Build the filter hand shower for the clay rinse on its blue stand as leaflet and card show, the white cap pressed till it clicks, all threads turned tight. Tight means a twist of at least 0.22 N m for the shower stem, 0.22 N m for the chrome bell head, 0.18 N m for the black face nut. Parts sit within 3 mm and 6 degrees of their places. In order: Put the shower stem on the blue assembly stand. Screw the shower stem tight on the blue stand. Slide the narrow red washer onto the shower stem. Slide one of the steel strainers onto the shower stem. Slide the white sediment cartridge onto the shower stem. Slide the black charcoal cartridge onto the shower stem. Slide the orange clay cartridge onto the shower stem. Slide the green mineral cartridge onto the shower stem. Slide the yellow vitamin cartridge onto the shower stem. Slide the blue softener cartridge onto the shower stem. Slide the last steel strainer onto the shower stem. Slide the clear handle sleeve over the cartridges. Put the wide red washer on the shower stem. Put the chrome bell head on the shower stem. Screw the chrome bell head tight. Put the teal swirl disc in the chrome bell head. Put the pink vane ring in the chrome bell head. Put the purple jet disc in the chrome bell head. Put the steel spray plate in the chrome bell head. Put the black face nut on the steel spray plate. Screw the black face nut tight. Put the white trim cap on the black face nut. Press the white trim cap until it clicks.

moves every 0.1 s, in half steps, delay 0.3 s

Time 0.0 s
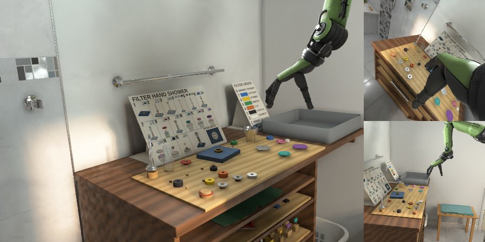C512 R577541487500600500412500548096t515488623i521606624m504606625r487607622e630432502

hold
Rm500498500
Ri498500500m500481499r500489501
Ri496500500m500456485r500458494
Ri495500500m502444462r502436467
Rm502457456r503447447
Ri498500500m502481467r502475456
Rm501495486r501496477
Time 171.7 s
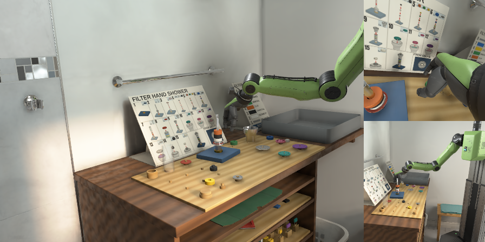C512 R545580586480598494473500596029t515517624i515577626m506544574r490541566e633535540

R509512513500502500500
hold
hold
hold
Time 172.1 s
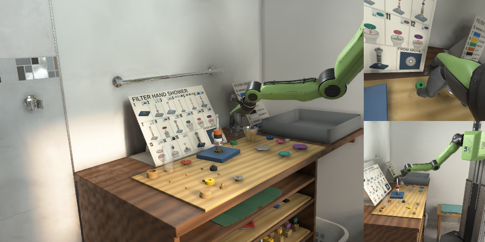C512 R551588596480598496481500598029t515517624i515577626m506544574r490541566e634534542

hold
R500514500500496500500
R502530501500494500500
R500538500500494500500
R500536500500494500500
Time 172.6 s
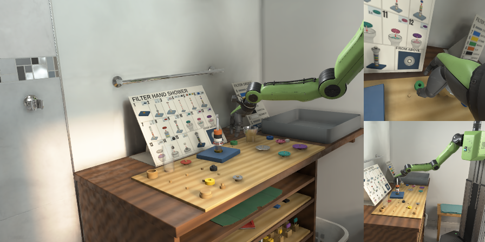C512 R552589597480598496481500598029t515517624i515577626m506544574r490541566e634534543

R500530500500494500500
R500520500
R500508500
hold
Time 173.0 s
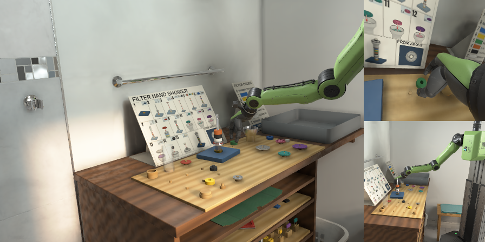C512 R552596597480598495477500597029t515517624i515577626m506544574r490541566e632534542

hold
Rt500505500i500495500
hold
Rt500505500i500495500
Rt500504500i500494500
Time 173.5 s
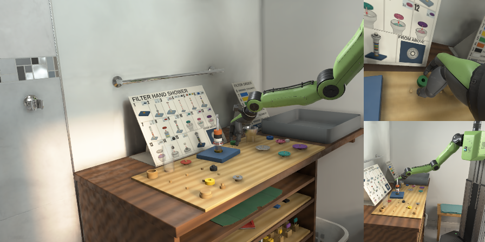C512 R552598597480598495476500597029t515517624i515577626m506544574r490541566e632534541

Rt500504500
Ri500494500
Rt500504500i500494500
Rt500502500i500496499
